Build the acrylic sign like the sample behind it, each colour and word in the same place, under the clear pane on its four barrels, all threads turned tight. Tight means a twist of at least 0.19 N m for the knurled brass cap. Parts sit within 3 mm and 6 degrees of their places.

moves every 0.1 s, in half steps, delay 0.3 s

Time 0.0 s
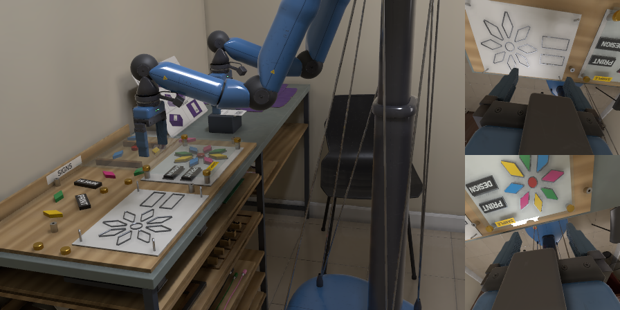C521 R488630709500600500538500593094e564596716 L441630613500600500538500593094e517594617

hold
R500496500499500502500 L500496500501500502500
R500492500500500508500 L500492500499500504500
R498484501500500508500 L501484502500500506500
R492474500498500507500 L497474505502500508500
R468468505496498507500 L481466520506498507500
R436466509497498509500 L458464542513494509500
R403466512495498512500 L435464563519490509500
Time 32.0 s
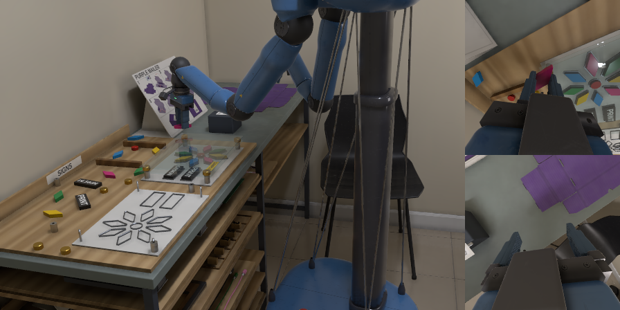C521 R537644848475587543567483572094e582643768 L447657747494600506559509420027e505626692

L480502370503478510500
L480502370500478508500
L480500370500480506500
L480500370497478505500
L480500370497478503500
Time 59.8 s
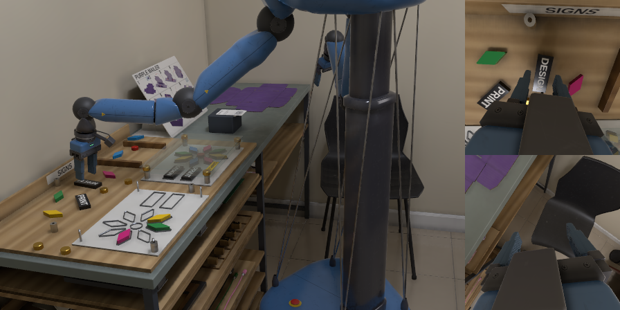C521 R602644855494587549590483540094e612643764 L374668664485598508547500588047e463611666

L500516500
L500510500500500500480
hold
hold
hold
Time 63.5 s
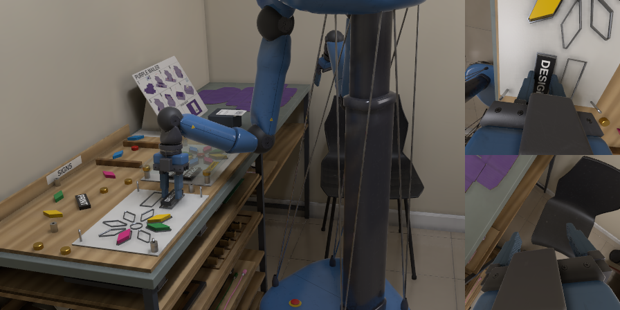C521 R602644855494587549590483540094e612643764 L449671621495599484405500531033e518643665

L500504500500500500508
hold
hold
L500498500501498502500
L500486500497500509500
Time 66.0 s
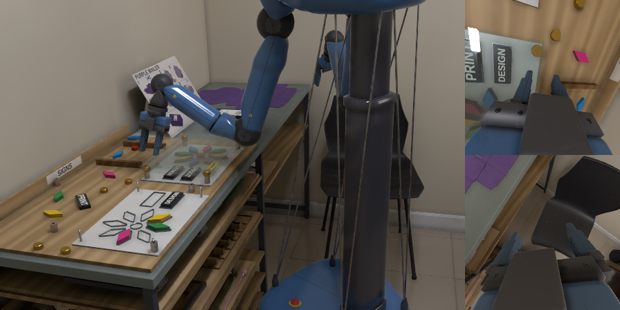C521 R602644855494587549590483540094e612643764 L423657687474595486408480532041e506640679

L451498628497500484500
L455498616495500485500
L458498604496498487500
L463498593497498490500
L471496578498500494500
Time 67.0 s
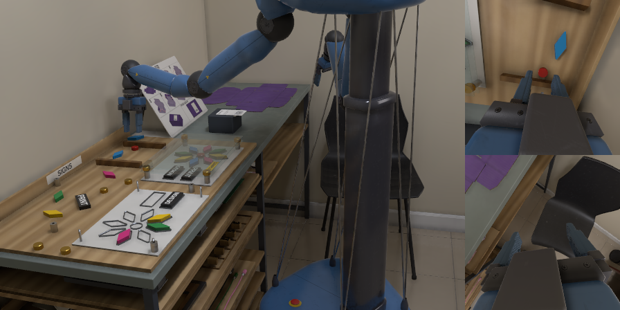C521 R602644855494587549590483540094e612643764 L400658745494598483405500531041e471607712

L500530500
L500516500
L500504500
hold
hold
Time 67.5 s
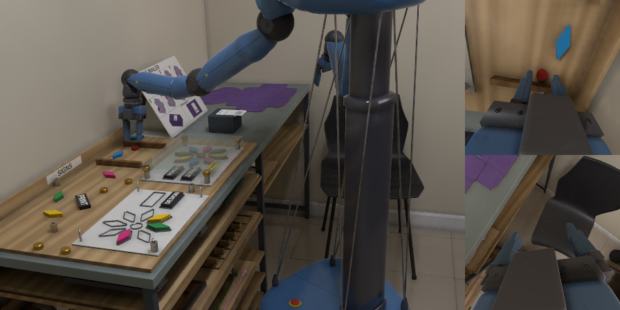C521 R602644855494587549590483540094e612643764 L400667746495598483405500531041e470606713

hold
L500512500
L501526502
L502528501
L502522499
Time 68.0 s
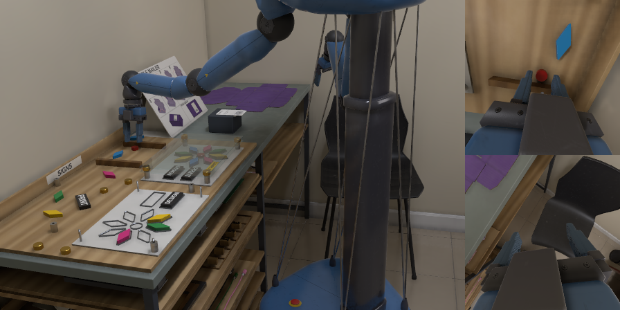C521 R602644855494587549590483540094e612643764 L399668746494598484405500531041e470606713

L499516498
L500508500500500500480
L500502500
hold
hold
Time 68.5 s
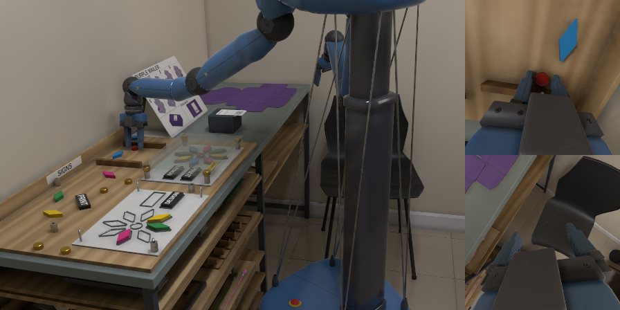C521 R602644855494587549590483540094e612643764 L400674746495598483405500531041e470605713

hold
hold
L500498500
L500488500500500500493
L501470498
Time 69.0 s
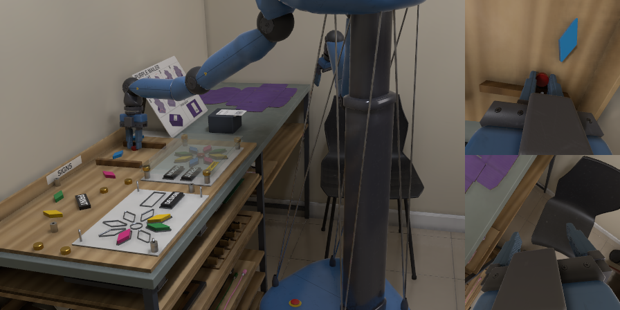C521 R602644855494587549590483540094e612643764 L400675746495598483405500531027e469604713

L503442491500500500504
L504422478500498500500
L508434443500494500500
L516458407501492502500
L521482381502490506500
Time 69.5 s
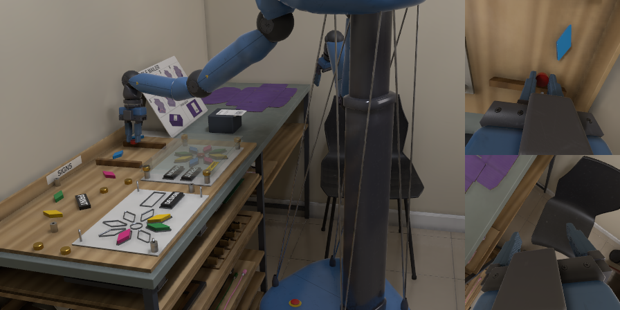C521 R602644855494587549590483540094e612643764 L400665745494599484405499531027e471607712

L521496368502488508500
L521502362503488510500
L523502362503488511500
L524500363501488510500
L522500364498488509500
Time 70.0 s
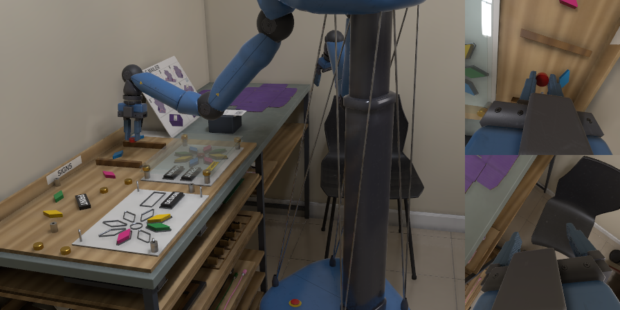C521 R601644855494587549590483540094e612643764 L405657717490598486403493523027e479623697

L521502362498488507500
L521502362497488503500
L521500362496488501500
L522500364496486499500
L522500364496486499500
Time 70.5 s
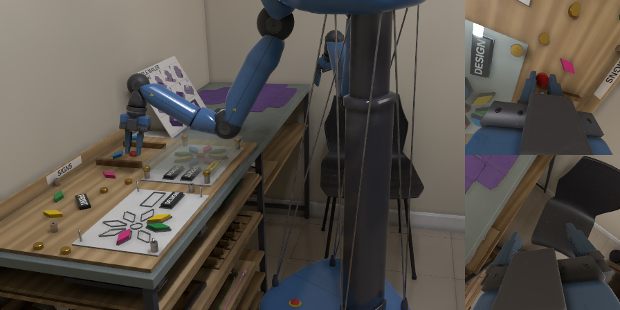C521 R602644855494587549590483540094e612643764 L412658679483597485402485512027e492635680

L522500364495488497500
L522500364496488495500
L521500362496486495500
L519500363498486494500
L520500365500486492500
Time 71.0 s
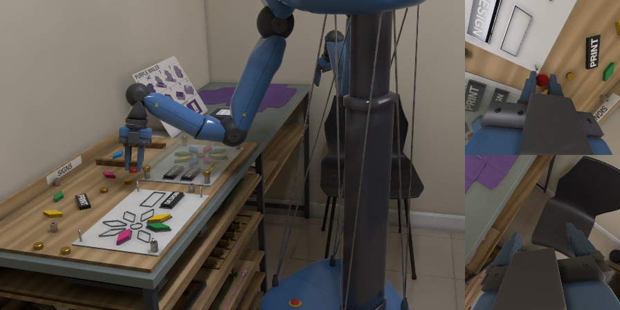C521 R602644855494587549590483540094e612643764 L418658642487597480401486500027e496637667

L522500364501486489500
L522504366503486489500
L521518375505488490500
L517534389504490493500
L511548424503492495500
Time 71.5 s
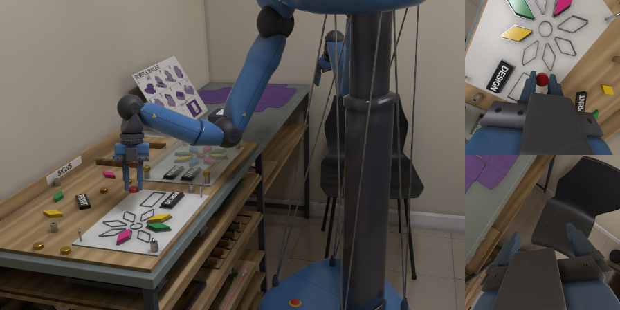C521 R602644855494587549590483540094e612643764 L425658605497598480401494487027e492633653

L505556461
L502544485
L499524498
L501510502
hold
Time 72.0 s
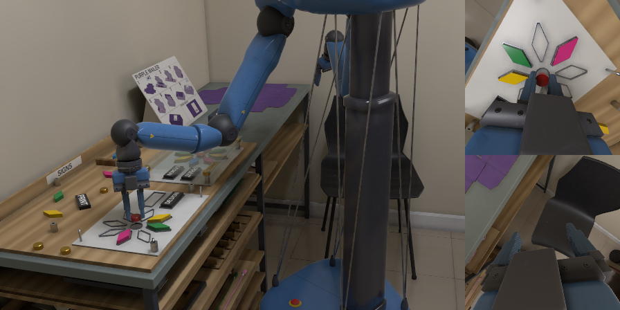C521 R602644855494587549590483540094e612643764 L429669583504599483402500480027e489627640

hold
hold
L498504501
L498508501
L498508501
L500508500500498500510
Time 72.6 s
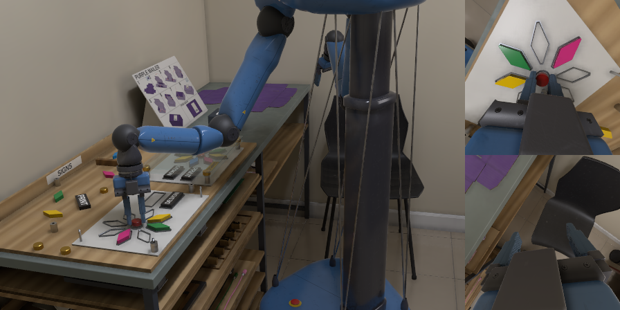C521 R602644855494587549590483540094e612643764 L429672583503599483402500480027e490627640

L500504500500500500508
hold
hold
hold
hold
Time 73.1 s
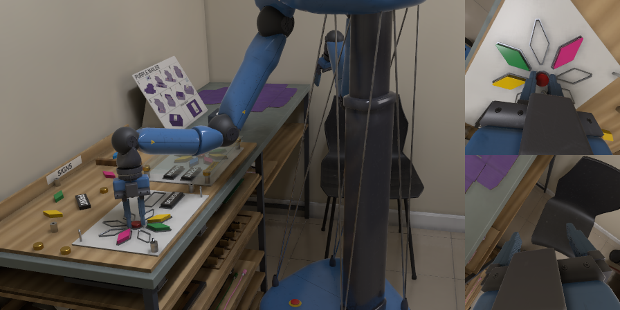C521 R602644855494587549590483540094e612643764 L428673583503599483402500480027e490627640

L500498500
L500488500
L500478500
L499468504500498500500
L494466514
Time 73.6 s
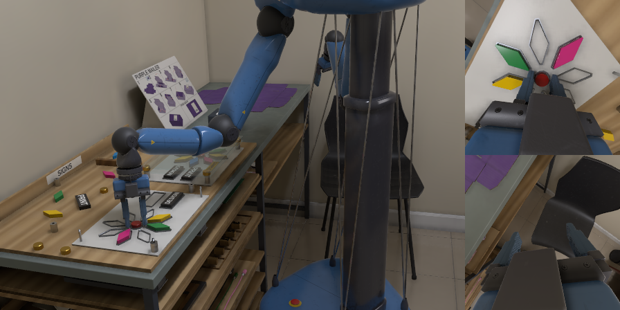C521 R602644855494587549590483540094e612643764 L428673583503599483402500480035e490627640

L484476543502496499500
L472492573504494501507
L460500598505494503500
L455500614505492503500
L455500620507490502500
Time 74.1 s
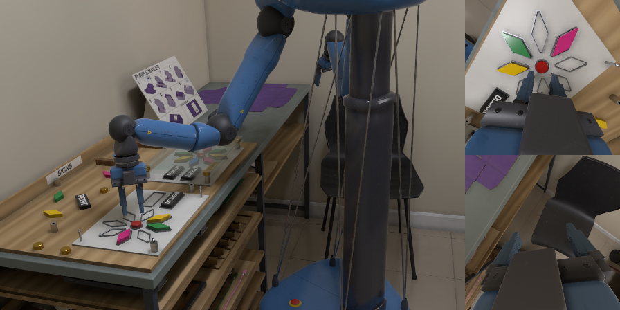C521 R602644855494587550590483540094e612643764 L426666590504599484403500477035e488627642

L455498620507490502500
L454500618507492502500
L452500619507492502500
L453500621507490502500
L453498621507490502500
